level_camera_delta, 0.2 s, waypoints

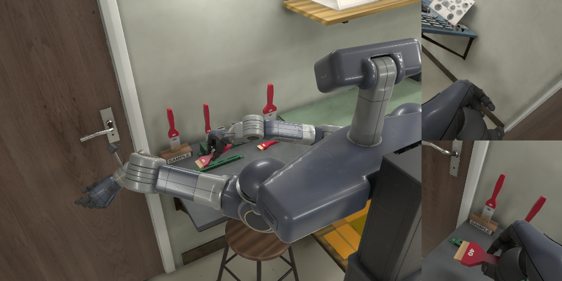R -55 831 1016, -34 94 -1, -50 -17 85, 4, tips 15 33 125, 16 60 126, 7 44 68, -10 41 60, -21 40 54. L -488 841 851, -86 44 24, 24 -4 97, 18, tips 15 -24 125, 16 -70 126, 6 -44 74, -10 -40 66, -21 -39 59. Base. Camera 959, -4 60 80, 100 7 0

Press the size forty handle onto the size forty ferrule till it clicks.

R504471511511486495496t500505499i501495499m500500501r500499501l500500500 L500500500500500500499t500500500i500500500m500500500r500500500l500500500 B500500500
